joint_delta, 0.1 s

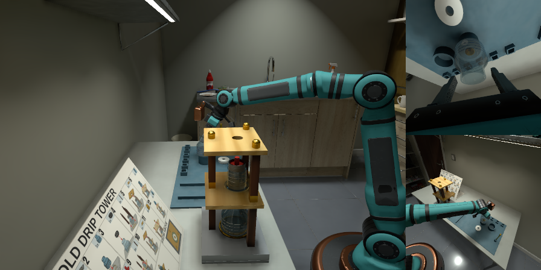R joints 17 9 94 10 49 -19, 823 -209 148, 49 -2 -87, 5 100 0, 78. Camera 586 912 562, 20 -92 -33, -98 -21 -2

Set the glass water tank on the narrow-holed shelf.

R500500502500497499500
